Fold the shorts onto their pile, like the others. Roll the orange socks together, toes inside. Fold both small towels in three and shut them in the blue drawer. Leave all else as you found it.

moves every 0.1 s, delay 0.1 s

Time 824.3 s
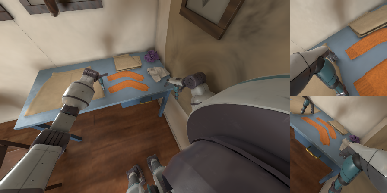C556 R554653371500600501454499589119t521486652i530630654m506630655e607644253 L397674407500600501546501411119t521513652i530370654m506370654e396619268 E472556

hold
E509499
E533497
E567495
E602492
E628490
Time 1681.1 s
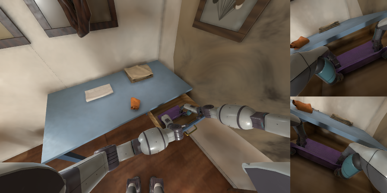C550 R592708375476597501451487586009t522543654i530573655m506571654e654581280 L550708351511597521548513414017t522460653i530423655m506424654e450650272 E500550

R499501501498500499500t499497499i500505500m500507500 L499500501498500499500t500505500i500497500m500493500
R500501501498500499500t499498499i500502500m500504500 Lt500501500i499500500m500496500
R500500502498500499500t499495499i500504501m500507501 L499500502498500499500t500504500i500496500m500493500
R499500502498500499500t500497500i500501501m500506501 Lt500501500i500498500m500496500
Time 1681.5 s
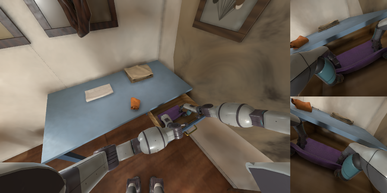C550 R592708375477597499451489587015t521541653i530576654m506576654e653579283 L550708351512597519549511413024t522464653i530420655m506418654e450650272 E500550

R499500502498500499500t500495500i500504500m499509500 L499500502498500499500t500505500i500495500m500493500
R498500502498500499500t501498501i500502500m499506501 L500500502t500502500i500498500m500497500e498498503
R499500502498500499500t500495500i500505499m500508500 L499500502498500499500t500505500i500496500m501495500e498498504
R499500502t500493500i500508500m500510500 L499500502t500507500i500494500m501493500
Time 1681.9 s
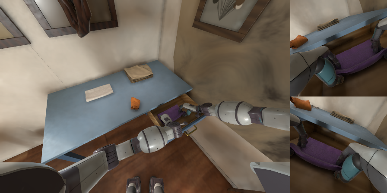C550 R592708376478598497451492587025t521536653i530580655m505584654e652576286 L549708352513598517549509413033t522468653i530416655m506412654e449650273 E500550

R500501501499500499500t500490500i500510500m500513500 L499500501499500499500t500510500i500490500m501489500
Rt500489500i500511500m500515500 Lt500511500i500489500m500486500
Rt500488500i500511500m500516500 Lm500488500
Rt500492500
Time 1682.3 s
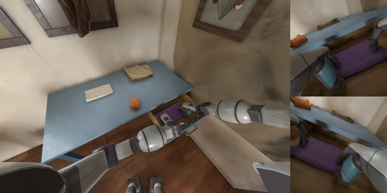C550 R592708376479598496451493587049t521525653i530591654m505598654e651575288 L549708352514598516549507413056t521478653i530405655m507400654e449650273 E500550

Rm501507500 Lm499497500
Rm501501500 Lm499500500
Rm500498500 Lm499502500
Rm500496501 Lm499504500
R499501499501500501500t500501500i500499500m500499501 L500500500501499500500t500499500i500501500m500501500
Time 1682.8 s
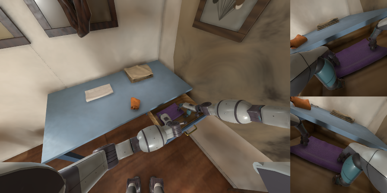C550 R592708376479598496451494587062t521519653i530597654m506606654e651575288 L549708352514598516549507413061t521481653i530403655m506396654e449650273 E500550

R499501498504500503500m500496501 L501500499503499502500m500504500
R500501497506500504500t500502500i500498500m500495500 L501501498506500503500t500498500i500502500m501505500
R502500498507500504500i500498500 L501500499507500503500t500498500
R501500500506500504500t500503500i500497500m500495500 L500500500506500503500t500497500i500503500m500505500
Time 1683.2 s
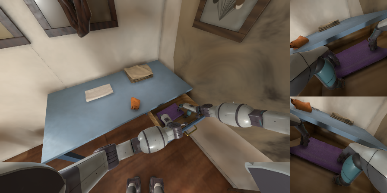C550 R591708376476597501451487586058t521520653i530596655m506601654e653579283 L549708352512597521549513414057t521480653i530404655m506401654e450650273 E500550

R500501501505500503500m500495500 L499500501505500503500m500505500
R499501503505500503500t500503500i500497500m500495500 L498500502504500503500t500497500i500503500
R497500505504500502500m500495500 L497500504504500502500t500499500m500499500
R496500506503500502500t500503500i500497500m500495500 L497500507503500502500t500495499i500505499m500501500
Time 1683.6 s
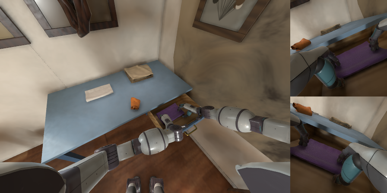C550 R591708377472596507452480585052t521522653i530593655m506596654e653587275 L549708353508596527548520415051t522478653i530407655m506406654e450650273 E500550

R494500510503500502500t500501500i500499500m500499500 L495501509503500502500t500499500i500502500m500502500
R493502512t501506499i500496499m500499499 L493501512t500496500i500503500m500504500
R492501514502500501500t500501500i500498500m500498500 L492501513502500501500m500504500e495497508
R492500514502500501500t500504500i500497500m500496500 L492500514502500501500t500496500i500503500m500504500
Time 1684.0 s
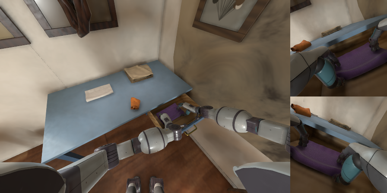C550 R589708381470595510452476584044t522526653i530589654m506592654e651591275 L546708357506595531548524416045t522474653i530411655m506408654e450650274 E500550

R493501512502500501500 L493501512502500501500t500499500m500500501
R492500511502500501500t500500501i500501500m500499500 L494501510t500495499i500505499m500501500
R493499511502500501500t500505500i500497500m500499500 L494500510502500501500t499499500i500501500m500502500
R495500510502501501500t501512498i500492499m500496499 L494500509502500501500t499500500m500501500
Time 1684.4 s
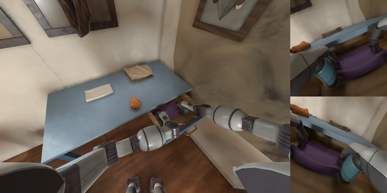C550 R586708386468594513452473584041t522527653i530588654m506589654e649594277 L544708362505594533548527416038t522471653i530415654m506410655e448648277 E500550

R495501509502501501500t501517496i500488498m500494499 L495500509502500501500t500497500i500502500m500502500
R495501508502500501500t501515497i500490498m500494499 L495500509502500501500t500500501i500501500
R495500508502500501500i500493498m500495499 L495500508502500501500t500497500i500502500m500504500
R496501508502500501500t500505499i500496499m500496499 L495501507502500501500t500497500i500502500m500505500
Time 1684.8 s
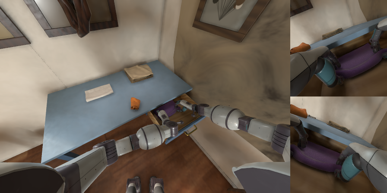C550 R584708389467593515453470583018t523542650i530577653m506583653e646597278 L542708365504593536547530417035t522470653i529416654m506412654e448648278 E500550

R495500508502500501500i500497500m500496500 L496500508502500501500t500497499i500501500m500501500
R495501507502500501500 L496500508502500501500t500493499i500504500m500501500
R496500507502500501500t499499501i500499501 L496500507t500498500i500502500m500502500e498497506
R497501506t499497502i500501501 L496501505501500501500t500499500i500501500m500502500
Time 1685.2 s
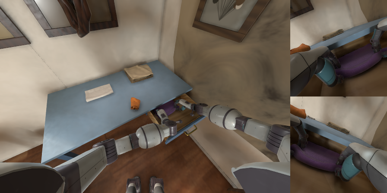C550 R582708393465592518454467582009t523547650i530573652m506578653e644599279 L540708369502592538547533418028t522465653i529418654m506416654e447647279 E500550

R498500503501500500500t499495502i500502501m500500501 Lt500493499i500505499m500504499
Lt501487497i500509498m500505499
Rt499497501
R500500500t500497501i500501501 Lt500494498i500504499m500504499
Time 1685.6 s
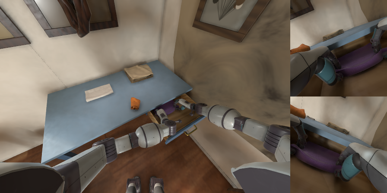C550 R581708394465592518454466582014t522542652i530575653m506578654e643601279 L539709370501592539546534418014t522457651i529425653m506420654e447647280 E500550

Rt500497501i500501501 Lt499500500i500500501m500502500
L500500501t499503501i500499500m500501500
Lt499503501i500499500
Li500499500
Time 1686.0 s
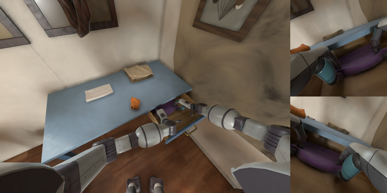C550 R581708394465592519454466582017t522540653i530576654m506578654e643601279 L539708370501592539546534418013t522457651i529425653m506422654e447647280 E500550

Lt500502501
Lt500502501i500499501
R500500500499500500500t500498500i500501500 L500500499499500499500t500503501i500498501m500499501
R501500498497500499500t500495500i500504500m500503500 L501500497498500498500t500505501i500495501m500496501
R502499497496500497500t500496500 L502500496497500497500
R503499496496500497500t500493500i500507500m500506500 L503500496496501497500t500508500i500493500m500494500
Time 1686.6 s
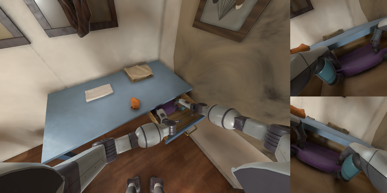C550 R581708394466592517453467582020t522538653i530577654m506579654e643600280 L539708369503593538547532418019t522462653i529422654m506421654e446647280 E500550

R503499496496500498500t500497500i500504500m500502500 L502499496496501498500t500503500i500498500m500499500
R503500496497500499500t500495500i500506500m500505500 L502499496497500499500t500505500i500496500m500497500
R502497497498500499500i500503500m500502500 L502497496t500501500i500499500m500499500
R503495495t500494500i500505500m500505500 L503495496t500505500i500495500m500495500
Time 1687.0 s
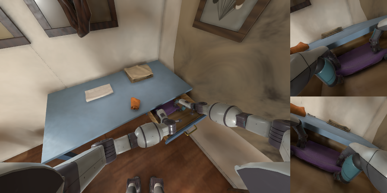C550 R582708392469594513453473584031t522532653i530584654m506584654e645595283 L540708368506594533547527416030t521467653i530417655m506417655e446647279 E500550

R503489496t500497500i500502500m500502500 L503490495t500502500i500498500m500498500
R503486495t500495500i500505500m500505500 L503485495t500505500i500495500m500495500
R503481495t500497500i500503500m500503500 L502481495499500500500t500502500i500498500m500498500
R503477494t500495500i500506500m500506500 L502478495t500505500i500495500m500495500e497498503
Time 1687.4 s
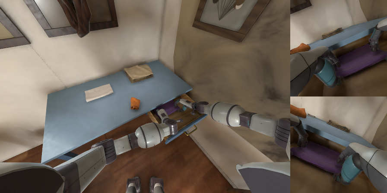C550 R583705390469594512453474584040t521528653i530588654m506588654e648590282 L541704366506594533547527416038t521471653i530413655m506413655e446647279 E500550

R503474493499500500500t500497500i500502500m500502500 L503475493499500499500t500502500i500498500m500499500e496498504
R502470493t500495500i500505500m500505500 L503470492t500505500i500496500m500496500e496498504
R502465491498500499500t500494500i500505500m500505500 L502465491499500499500t500507500i500494500m500494500e497499503
R502460490498500499500 L502460490498500500500t500507500i500493500m500493500e498498504
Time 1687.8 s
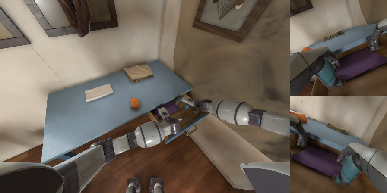C550 R585695387469595512453474584050t521523653i530593654m506593654e653581280 L542694363507595532548525416045t521475653i530409655m506409655e444647280 E500550

R503457490497500499500 L502459488497500499500e500498504
R503459488497499499500e512455499 L503459488e502497504
R503461489497499499500e510458497 L502461489498500499500e503497505
R502474492 L501473493
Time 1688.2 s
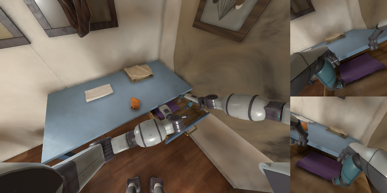C550 R586678383471595509453477585059t521518653i530598654m506598654e659563280 L543678358508595530548522415059t521481653i530402655m506402655e443646281 E500550

hold
hold
L501500502
hold
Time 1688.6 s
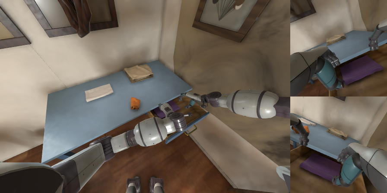C550 R586672381472596507452479585059t521518653i530598654m506598654e661557279 L543672357509595528548521415059t521482653i530402655m506402655e444646282 E500550

hold
hold
R499499500 L500501499
L500501499
